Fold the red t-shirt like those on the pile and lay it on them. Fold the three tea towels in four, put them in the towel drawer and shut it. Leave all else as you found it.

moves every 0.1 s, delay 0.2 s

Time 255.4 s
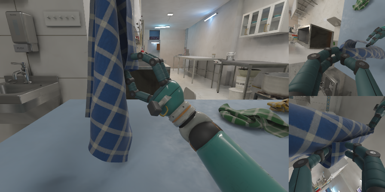C517 R495507336431439540552420470038t500472646i512527647m488527647e548544238 L481437334527565571511571430000t500505644i512498646m488501645e408439267 E500517

R497496502
hold
hold
hold
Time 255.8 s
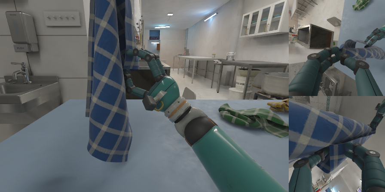C517 R493505337431439540552420470037t500473646i512526647m488526647e547543239 L481437334527565571511571430000t500505644i512498646m488501645e408439267 E500517

hold
hold
hold
hold
hold
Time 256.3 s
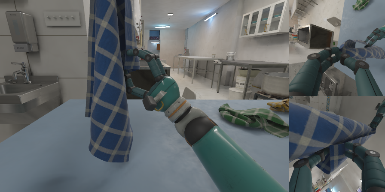C517 R493505337431439540552420470036t500473646i512526647m488526647e547543239 L481437334527565571511571430000t500505644i512498646m488501645e408439267 E500517

Rt500502500i500498500m500498500
R500499501t500505500i500495500m500495500
Rt500505500i500495500m500495500
R501499501t500505500i500495500m500495500
R501499500t500505500i500495500m500495500
R501498500t500505500i500495500m500495500
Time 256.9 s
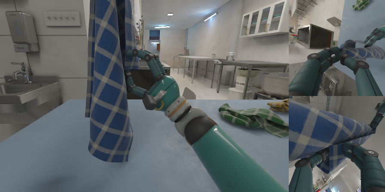C517 R493505337431439540552420470029t500477646i512523647m488523647e547543240 L481437334527565571511571430000t500505644i512498646m488501645e408439267 E500517

Rt500505500i500495500m500495500
R500499501t500505500i500495500m500495500
Rt500505500i500495500m500495500
Rt500505500i500495500m500495500
